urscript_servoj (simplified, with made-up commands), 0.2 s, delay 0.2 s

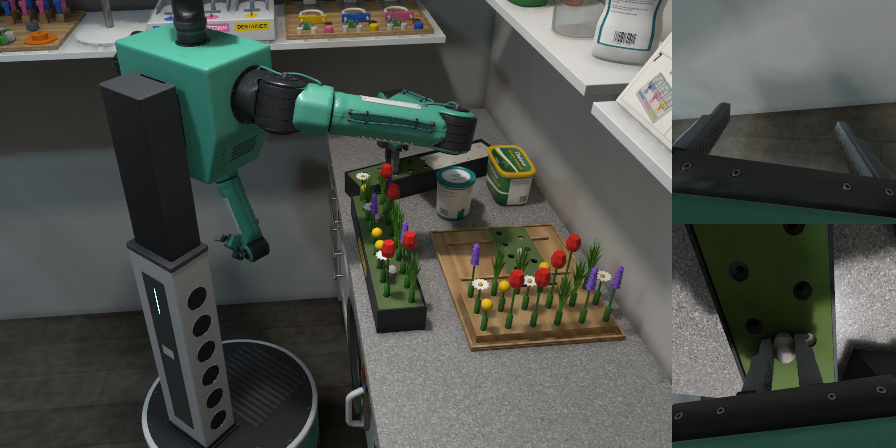R joints 73 50 -92 107 74 -81 86, 538 -251 992, 0 -3 -100, -45 -89 3, 22. L joints 33 4 -137 46 -140 90 -50, 330 286 587, 24 86 -44, 59 -49 -64, 110. Torso joints 799. Base. Camera -894 -1175 1939, 65 52 -56, 62 -79 -2
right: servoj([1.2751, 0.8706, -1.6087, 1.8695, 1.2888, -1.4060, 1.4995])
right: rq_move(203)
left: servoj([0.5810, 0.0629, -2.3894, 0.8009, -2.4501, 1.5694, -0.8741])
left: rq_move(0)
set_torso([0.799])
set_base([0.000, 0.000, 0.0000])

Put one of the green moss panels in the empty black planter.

right: servoj([1.2615, 0.8856, -1.6031, 1.8727, 1.2855, -1.3719, 1.4883])
right: rq_move(255)
left: servoj([0.5806, 0.0624, -2.3893, 0.7991, -2.4499, 1.5684, -0.8755])
set_base([0.000, 0.000, -0.0004])
